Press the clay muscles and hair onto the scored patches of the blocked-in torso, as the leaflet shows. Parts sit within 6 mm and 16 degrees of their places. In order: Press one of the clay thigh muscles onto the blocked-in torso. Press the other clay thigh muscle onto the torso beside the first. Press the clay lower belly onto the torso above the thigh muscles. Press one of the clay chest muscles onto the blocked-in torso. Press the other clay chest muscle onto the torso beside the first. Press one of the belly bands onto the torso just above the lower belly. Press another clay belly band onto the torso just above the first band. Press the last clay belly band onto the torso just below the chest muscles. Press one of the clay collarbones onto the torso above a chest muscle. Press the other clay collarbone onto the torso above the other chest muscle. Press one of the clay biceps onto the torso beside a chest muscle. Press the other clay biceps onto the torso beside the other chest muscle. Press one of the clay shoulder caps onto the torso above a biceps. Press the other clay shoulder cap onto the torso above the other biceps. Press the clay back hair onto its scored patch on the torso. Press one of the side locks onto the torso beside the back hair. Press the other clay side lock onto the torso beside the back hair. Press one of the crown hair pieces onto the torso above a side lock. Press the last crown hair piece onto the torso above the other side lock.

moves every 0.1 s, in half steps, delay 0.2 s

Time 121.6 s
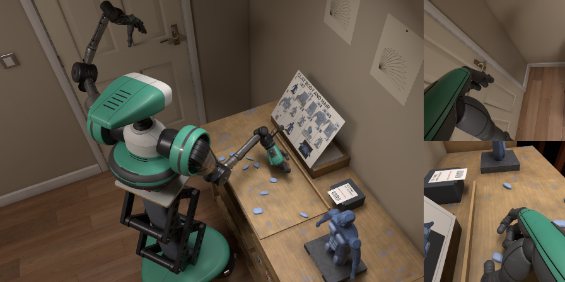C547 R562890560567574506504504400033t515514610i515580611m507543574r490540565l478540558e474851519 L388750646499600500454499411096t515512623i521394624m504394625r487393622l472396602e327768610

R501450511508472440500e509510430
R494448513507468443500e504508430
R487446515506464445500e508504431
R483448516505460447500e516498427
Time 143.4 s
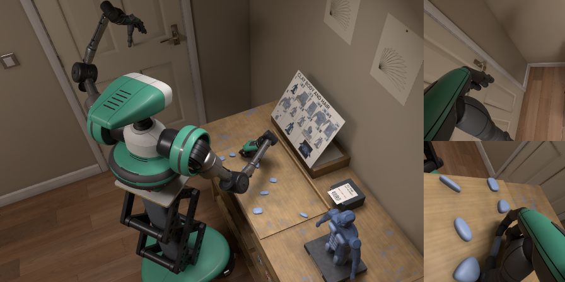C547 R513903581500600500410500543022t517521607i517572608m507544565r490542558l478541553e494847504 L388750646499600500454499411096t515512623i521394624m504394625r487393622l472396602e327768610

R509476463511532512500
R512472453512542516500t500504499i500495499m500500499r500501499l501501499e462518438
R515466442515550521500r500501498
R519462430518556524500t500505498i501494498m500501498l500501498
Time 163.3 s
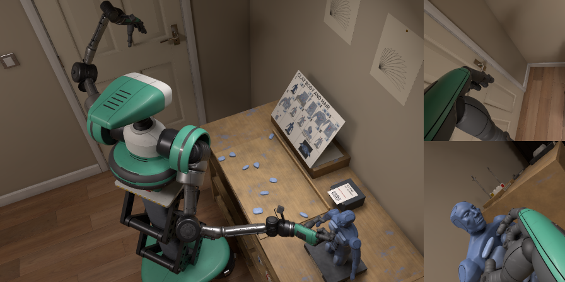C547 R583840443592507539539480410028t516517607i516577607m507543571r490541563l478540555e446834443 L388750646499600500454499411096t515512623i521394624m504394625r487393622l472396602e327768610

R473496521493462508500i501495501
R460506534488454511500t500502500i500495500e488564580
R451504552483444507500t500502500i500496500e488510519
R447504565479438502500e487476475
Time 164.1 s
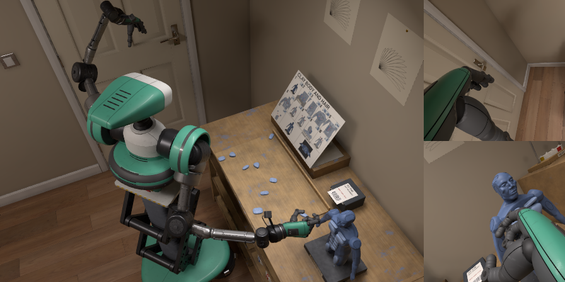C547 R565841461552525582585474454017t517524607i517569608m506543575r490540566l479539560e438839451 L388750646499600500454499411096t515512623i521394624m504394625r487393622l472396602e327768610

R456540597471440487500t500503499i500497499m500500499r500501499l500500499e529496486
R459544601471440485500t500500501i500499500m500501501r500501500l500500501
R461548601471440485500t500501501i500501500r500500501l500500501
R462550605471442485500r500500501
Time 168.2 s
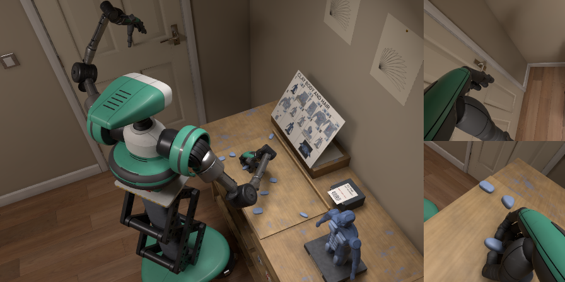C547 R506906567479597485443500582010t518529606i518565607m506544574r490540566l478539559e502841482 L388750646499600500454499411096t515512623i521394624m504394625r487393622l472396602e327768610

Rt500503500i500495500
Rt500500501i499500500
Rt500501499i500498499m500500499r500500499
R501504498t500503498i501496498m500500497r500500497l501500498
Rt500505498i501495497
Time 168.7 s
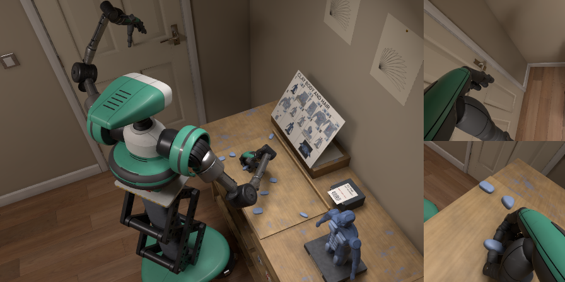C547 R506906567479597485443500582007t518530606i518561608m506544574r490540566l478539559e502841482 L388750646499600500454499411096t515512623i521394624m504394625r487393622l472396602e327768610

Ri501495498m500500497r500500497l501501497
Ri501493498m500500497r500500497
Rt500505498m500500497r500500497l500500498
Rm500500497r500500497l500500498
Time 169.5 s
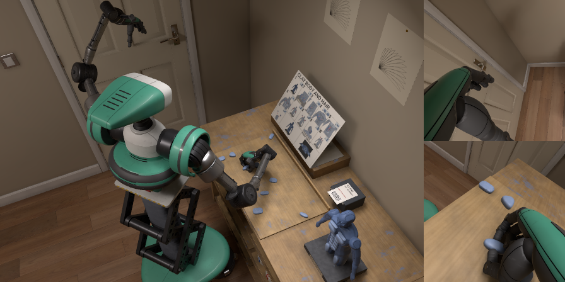C547 R506906567479597485443500582006t518532606i518561608m506544567r490540560l479540554e502841482 L388750646499600500454499411096t515512623i521394624m504394625r487393622l472396602e327768610

hold
Rm500501498r499501499l500501498
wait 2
R499496498r500501499
R499486498
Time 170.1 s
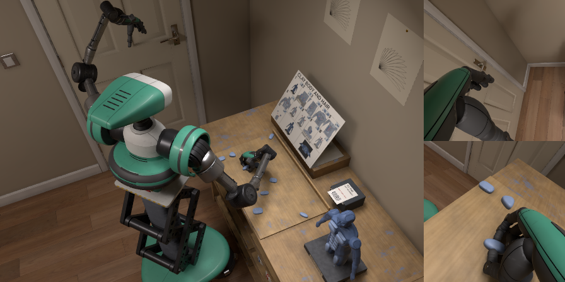C547 R506906567479597485443500582006t518532606i518561608m506545563r490541557l478542551e502841482 L388750646499600500454499411096t515512623i521394624m504394625r487393622l472396602e327768610

R501472498t500503498i501494497r500502499
R502460499502502501500t500501499i501496498r500501500
R504450493504506501500t499501499m500500501r500500501l500499501
R508446488505510504500m500499502r500499502l501499502
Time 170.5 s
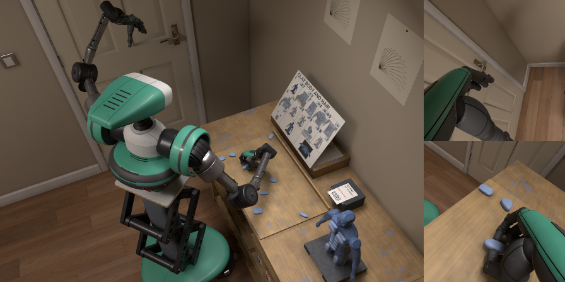C547 R506902567479597485443500582006t518532606i518561608m506545563r490543556l478542551e502840481 L388750646499600500454499411096t515512623i521394624m504394625r487393622l472396602e327768610

R514446481506520508500r500499502
R520448477509532513500t500502499
R527444466511542518500t500503498i500495497
R531440459514550523500i500494497m500501499r500501499l500501499
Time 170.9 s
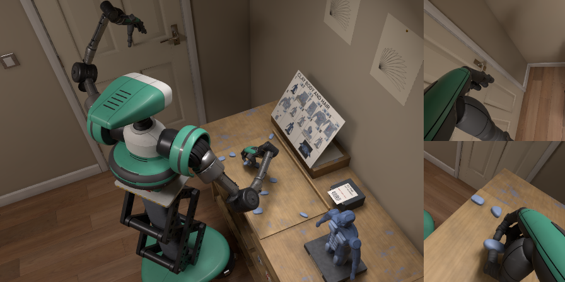C547 R508892564474596492453495588006t517532606i519561608m506544565r490542558l479541553e503838474 L388750646499600500454499411096t515512623i521394624m504394625r487393622l472396602e327768610

R536436450515556526500t500504498m500501498r500501498
R540434443515558527500i501493497
R545432434513558527500l500500499
R549432429512558529500
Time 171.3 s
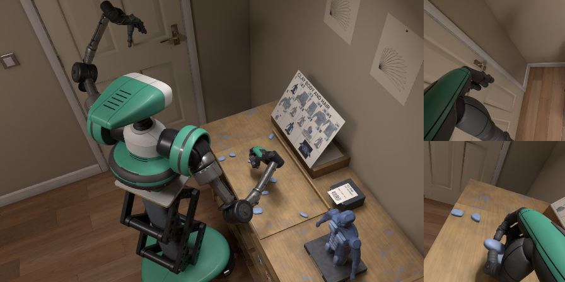C547 R515879557460591513489481598006t518532606i518561608m506545564r490543557l478542552e496835459 L388750646499600500454499411096t515512623i521394624m504394625r487393622l472396602e327768610

R550434425514558529500t500505497
R550438423514556529500
R550442419514556529500
R549444414517558528500
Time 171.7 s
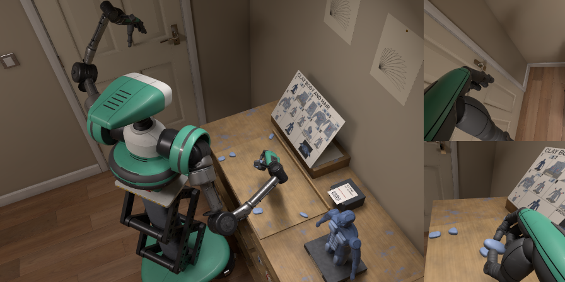C547 R525864543455580540533474591006t518532607i518561608m506545563r490543556l478541551e481835448 L388750646499600500454499411096t515512623i521394624m504394625r487393622l472396602e327768610

R550448411519558529500
R548454410519556529500
R549460408521556527500e436494491
R549464408522558525500
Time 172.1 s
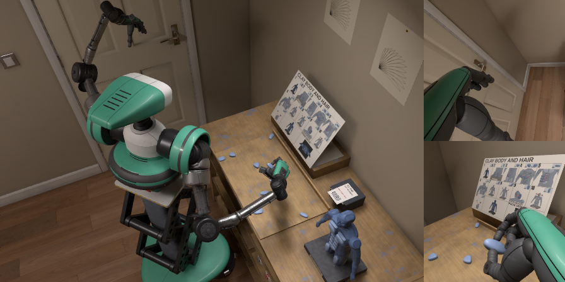C547 R535852527462565565571475566006t518532606i518561608m506545563r490543556l478541551e465834443 L388750646499600500454499411096t515512623i521394624m504394625r487393622l472396602e327768610

R547472406522558525500
R545478407524556524500
R544486409527556523500
R544490411528556519500
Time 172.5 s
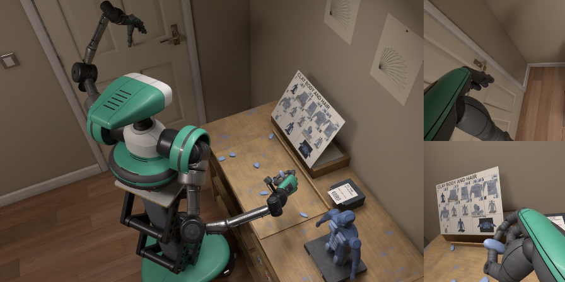C547 R546845508482549586594483529006t518532606i518561608m506545563r490543556l478541551e452833441 L388750646499600500454499411096t515512623i521394624m504394625r487393622l472396602e327768610

R541498412528556517500
R541506414529556515500e463506518
R540512416531556514500e468504515
R538516422533556510500e474492503
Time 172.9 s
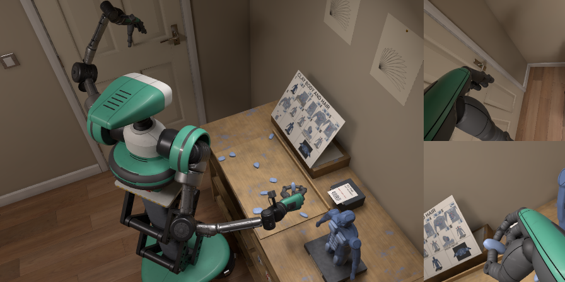C547 R556842490513530594599495488006t518532606i518561608m506545563r490543556l478541551e443834444 L388750646499600500454499411096t515512623i521394624m504394625r487393622l472396602e327768610

R538522428533556508500e480484490
R537524432534558506500e488486490
R535528440534558504500e494504507
R533528447535556500500e501518519
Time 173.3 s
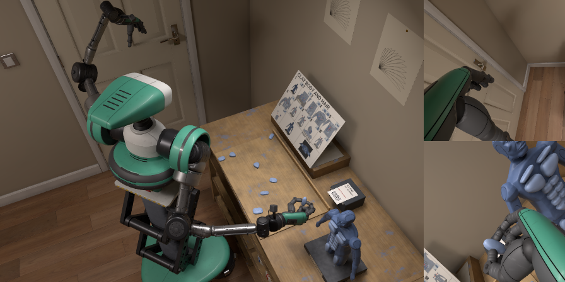C547 R566845474548511587586509451006t518532606i518561608m506545563r490543556l478541551e438833445 L388750646499600500454499411096t515512623i521394624m504394625r487393622l472396602e327768610

R530528457535556496500e509528526
R529528465533556495500e520524518
R523520478530552492500e523524520
R519516487526546491500e526534533
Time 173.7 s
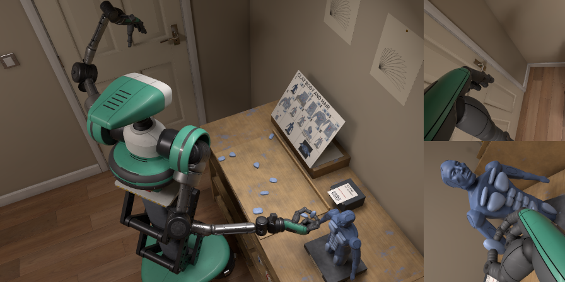C547 R573850462579492561561524425006t518532606i518561608m506545563r490543556l478541551e438836448 L388750646499600500454499411096t515512623i521394624m504394625r487393622l472396602e327768610

R517512493519538491500e523540547
R516510496515530492500e523538547
R510504501508518494500t499503498r499501499
Rt499501499i501495498
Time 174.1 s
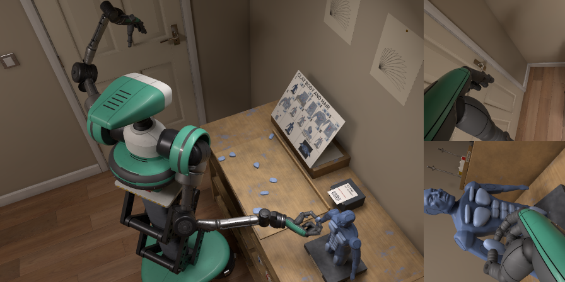C547 R578852457592479533538535414006t518532606i518561608m506545563r490543556l478541551e442843455 L388750646499600500454499411096t515512623i521394624m504394625r487393622l472396602e327768610

Ri501496498m500500501r500500501l500500501
Rm500499502r500499502l501499502
R502500501502500501500m500499503r500499502
R517500507508502502500r500499502l501499502
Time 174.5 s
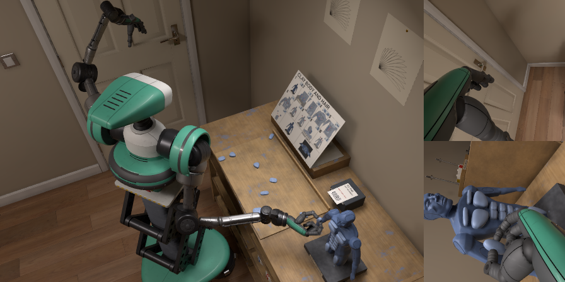C547 R579853457593477527534536413006t517532607i518561608m506545564r490543557l478541551e444846459 L388750646499600500454499411096t515512623i521394624m504394625r487393622l472396602e327768610

R531500514512502502500
R533498514
R528500511
R522498509
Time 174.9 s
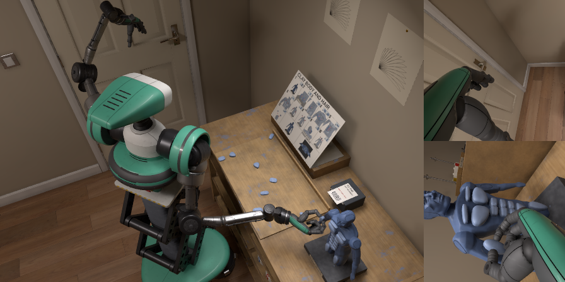C547 R583853459594476525533541415006t517532607i518561608m506544566r490542559l479540554e447846459 L388750646499600500454499411096t515512623i521394624m504394625r487393622l472396602e327768610

R519498508
R511498505
R508500502t500501499
Ri501495497
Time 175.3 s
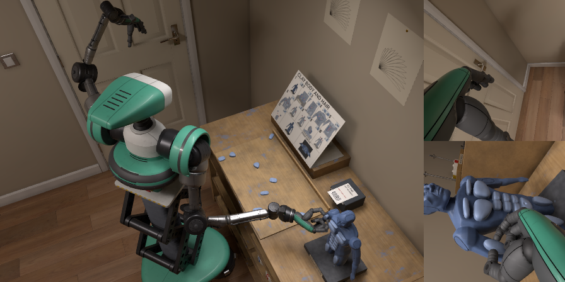C547 R586852460594476525533541415006t517532606i518561608m506544566r490542559l479540554e452847460 L388750646499600500454499411096t515512623i521394624m504394625r487393622l472396602e327768610

Rt500502499i501494497m500500499r500500499l500501499
R506500502i500496498
R504500501t500501500i500498500l500500499
R502500501t500499500i500501500m500500501r500500501l500499501
Rt500498500i500501500m500500501r500500501
Rt500497501i500502500
Rt500497501i500503500
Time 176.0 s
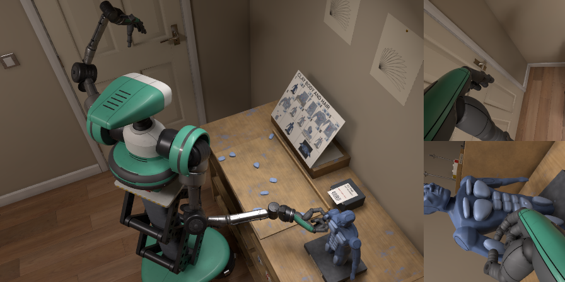C547 R586852460594476525533541415006t517532606i518561608m506544566r490542559l478540553e452847459 L388750646499600500454499411096t515512623i521394624m504394625r487393622l472396602e327768610

Rt500495502i500505501
Rt499495501
Ri499501500
hold
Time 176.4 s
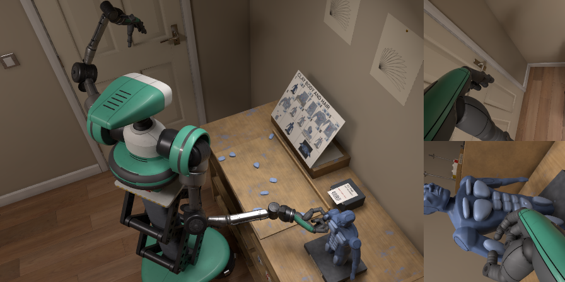C547 R587853460594476525533541415010t517529606i518565608m506544566r490542559l478540554e452847459 L388750646499600500454499411096t515512623i521394624m504394625r487393622l472396602e327768610

Ri500499500
Rt499498501
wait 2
R492500500
R483500495
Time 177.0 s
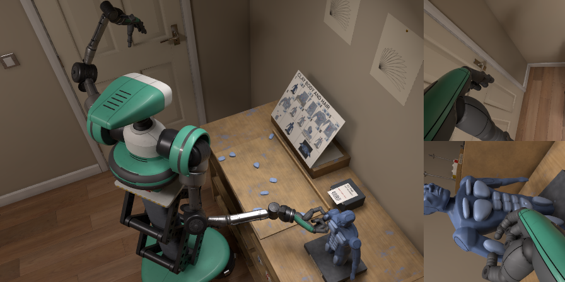C547 R587852460594476525533541415013t517526606i518565608m506544566r490542559l478540554e452847459 L388750646499600500454499411096t515512623i521394624m504394625r487393622l472396602e327768610

R470500489t501500500i500501500m500500502r500500501l501500501
R459500483t501502500m500500504r500500502l501499502
R440500476m500500506r500500503l501499503e446476478
R431498473r500500503e441460461
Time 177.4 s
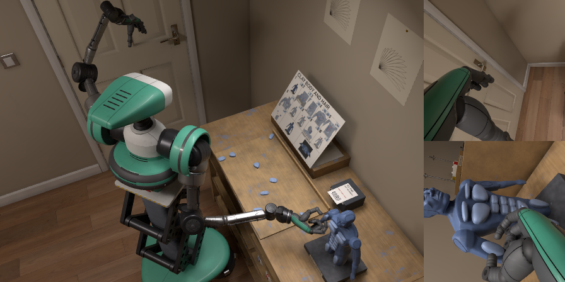C547 R582853459594476525533542415014t517525606i518566608m506544568r490542560l479540554e449847459 L388750646499600500454499411096t515512623i521394624m504394625r487393622l472396602e327768610

R451498481i499500500m500500503l500500502e459468471
R481498492m500500502r500500502l500500502e485488489
hold
Rl500500502
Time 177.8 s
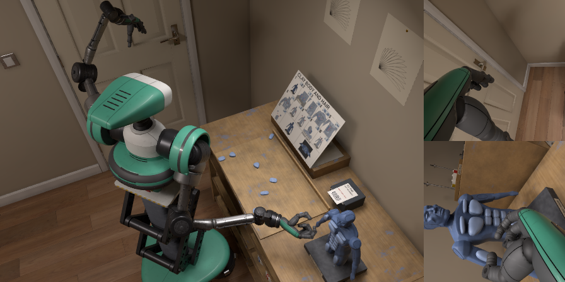C547 R571852455594476525533542415013t517527607i517566608m506544573r490542563l479539557e438841454 L388750646499600500454499411096t515512623i521394624m504394625r487393622l472396602e327768610

Rr500499501
R500500500t501498504i499504505
Rt501488513i498516514r500499501
Rt500475517i497530515
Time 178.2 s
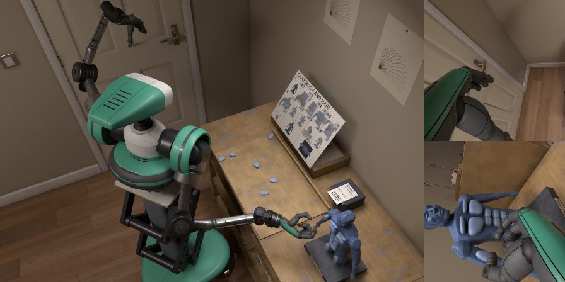C547 R572852455594476525533541415013t517527607i517567608m506544574r490541565l478539560e438841453 L388750646499600500454499411096t515512623i521394624m504394625r487393622l472396602e328768610

Rt499467512i500532508
Rt499475504i501520501
Rt498487499i501509499
Rt498494499
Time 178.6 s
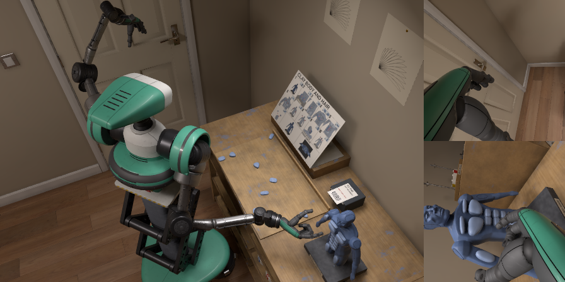C547 R572852455594476525533541415060t517497625i515601624m506544574r490540566l478539560e438841454 L388750646499600500454499411096t515512623i521394624m504394625r487393622l472396602e327768610

hold
hold
hold
Re497508516
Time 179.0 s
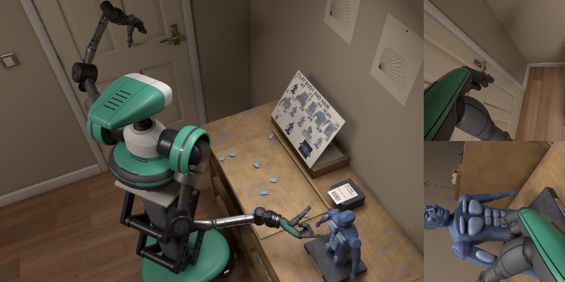C547 R572852455594476525533541415072t515488623i515606624m506544574r490540566l478539560e438841454 L388750646499600500454499411096t515512623i521394624m504394625r487393622l472396602e327768610

Re493518531
Rt500506502i500498501e493520538
R498510508492496500500t500511502i500492502e494510521
R495518515482492499500t500514502i500489502e499496496
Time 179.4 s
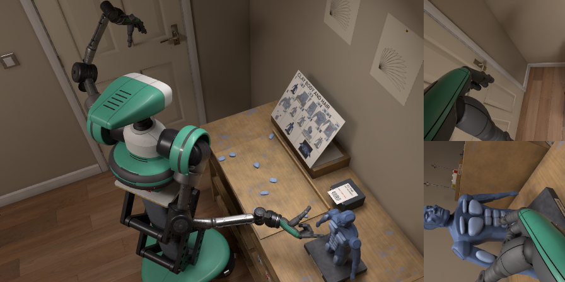C547 R572853455594476525533541415072t515488623i515606624m506544574r490540566l478539560e438843457 L388750646499600500454499411096t515512623i521394624m504394625r487393622l472396602e327768610

R495522515471486500500i500488500e503478463
R497516511463480499500t500506500e511460435
R494514513454476501500i500497498e514452431
R489518515448476501500t500502498i500495499e514452439
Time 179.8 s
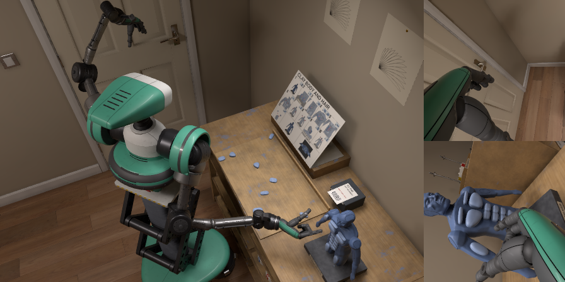C547 R571856457592480535540528413049t515503627i515590627m506544574r490540566l478539560e437842456 L388750646499600500454499411096t515512623i521394624m504394625r487393622l472396602e327768610

R488518517443476504500t500508499i500489500
R487516521439478507500t500510500i500487500
R487516523439478509500t500511500i500488500
R487514523440480511500t500511500i500490500
